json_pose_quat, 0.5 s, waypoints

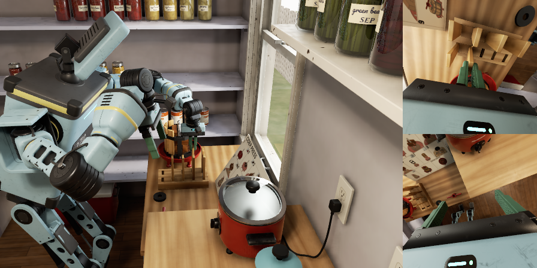R 443 -234 490, 26 0 -97, 0 -100 0, 110. L 494 305 179, 0 -1 -100, -99 -17 0, 9. Base. Camera 638 -1146 1004, -6 89 -46, 100 8 1
{"right": {"position": [0.443, -0.234, 0.490], "rotation": [0.000, 0.991, 0.001, 0.130], "gripper": 0.110}, "left": {"position": [0.494, 0.305, 0.179], "rotation": [0.004, 0.764, -0.645, 0.006], "gripper": 0.009}, "base": [0.000, 0.000, 0.000]}

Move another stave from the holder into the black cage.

{"left": {"position": [0.492, 0.329, 0.266], "rotation": [0.007, 0.748, -0.663, 0.005], "gripper": 0.000}}
